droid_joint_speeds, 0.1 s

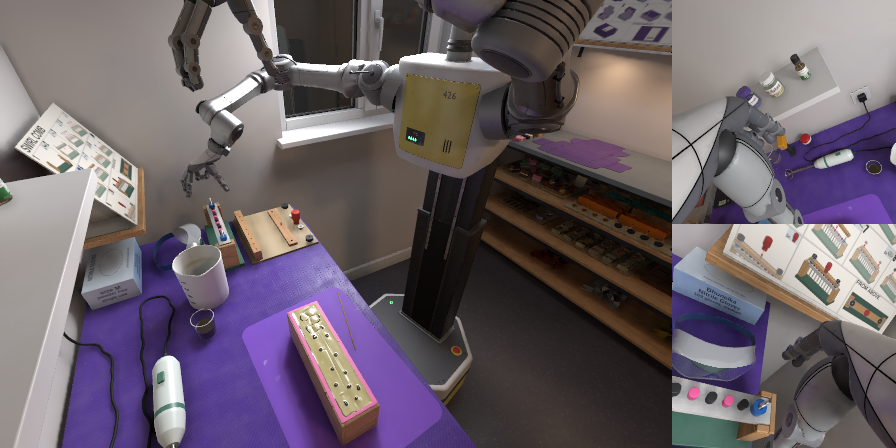R joints 41 87 -51 96 -124 57 -115, 598 -528 167, 0 0 -100, 84 -54 0, 104, tips 9 -10 133, 26 112 135, 7 112 135, -11 44 71. L joints 110 38 -62 88 78 -98 72, 675 -6 606, 0 0 -100, -100 0 0, 104, tips 9 10 133, 25 -112 135, 6 -113 135, -11 -113 131. Torso joints 882. Base. Camera 893 461 687, -54 -61 -58, -74 67 -1

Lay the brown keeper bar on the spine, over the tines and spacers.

[-0.13, 0.23, 0.01, 0.56, -0.12, 0.00, 0.23, 0.13, 0.006, 0.034, -0.002, 0.002, -0.036, -0.003, 0.000, -0.036, 0.000, 0.000, 0.000, 0.000, 0.00, 0.01, 0.01, 0.02, 0.00, -0.01, 0.01, 0.00, 0.000, 0.000, 0.000, 0.000, 0.000, 0.000, 0.000, 0.000, 0.000, 0.000, 0.000, 0.000, 0.000, 0.000, 0.000, 0.00]
